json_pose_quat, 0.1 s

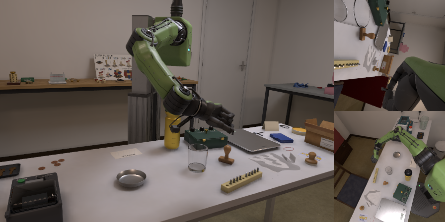R 406 -561 956, 89 -1 -45, 1 100 1, 0, tips 18 37 106, 19 54 108, 6 44 67, -10 42 60. Base. Camera 403 -1352 1196, -27 93 -24, 96 28 4
{"arm": {"position": [0.406, -0.561, 0.956], "rotation": [0.524, 0.007, 0.852, -0.001], "gripper": 0.000, "thumb": [0.018, 0.037, 0.106], "index": [0.019, 0.054, 0.108], "middle": [0.006, 0.044, 0.067], "ring": [-0.010, 0.042, 0.060]}, "base": [0.000, 0.000, 0.000]}

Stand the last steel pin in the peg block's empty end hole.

{"arm": {"position": [0.406, -0.561, 0.943], "rotation": [0.523, 0.007, 0.852, 0.000], "thumb": [0.018, 0.039, 0.105], "index": [0.020, 0.050, 0.106], "ring": [-0.010, 0.042, 0.059]}}
